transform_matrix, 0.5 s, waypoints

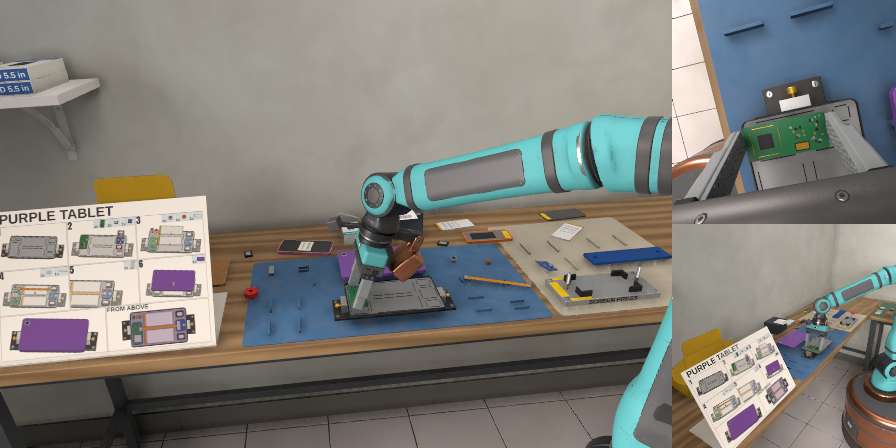R 436 369 58, 2 31 -95, 100 -8 0, 77. Base. Camera -385 520 614, 89 -13 -43, -16 -99 -5
matrix: 0.080 0.997 0.025 0.436 0.947 -0.083 0.310 0.369 0.311 -0.001 -0.950 0.058; gripper: 0.077
base: 0.000 0.000 0.000

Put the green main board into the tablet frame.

matrix: 0.071 0.997 0.027 0.437 0.947 -0.076 0.311 0.369 0.312 0.004 -0.950 0.045; gripper: 0.073
